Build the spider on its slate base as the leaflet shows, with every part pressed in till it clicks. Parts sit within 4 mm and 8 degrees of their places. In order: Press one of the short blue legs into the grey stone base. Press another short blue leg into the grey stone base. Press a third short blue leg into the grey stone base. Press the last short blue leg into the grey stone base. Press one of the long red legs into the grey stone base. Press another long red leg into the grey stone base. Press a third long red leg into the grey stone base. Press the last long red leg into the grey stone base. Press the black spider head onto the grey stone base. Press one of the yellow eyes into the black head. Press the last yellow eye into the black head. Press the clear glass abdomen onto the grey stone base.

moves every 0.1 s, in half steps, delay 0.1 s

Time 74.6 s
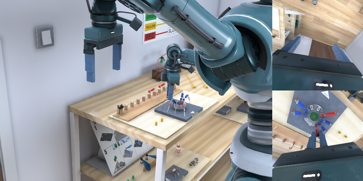C522 R543639588499600500514500401013e617598582 L481569456500600499451499413110e503504385

R497452507501488498509
R495452511500476500500
R491464518500460500500
R485480526500442500500
R483492532500428500500
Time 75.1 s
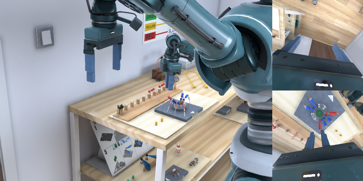C522 R541628592500600500542500409022e614593586 L481569456500600499451499413110e503504385

R480498537500422500500e488460530
R480500537500418500500e486458529
R479500539500416500500
R480500537500416500500
R479500539502416501500
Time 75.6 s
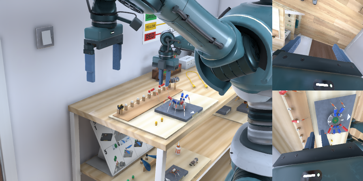C522 R536628602500600499592499461022e609584592 L481569456500600499451499413110e503504385

R480500537501416503500
R480500537499416502500
R479500539500416500500
R477500538502414501500
R480504537502418501500
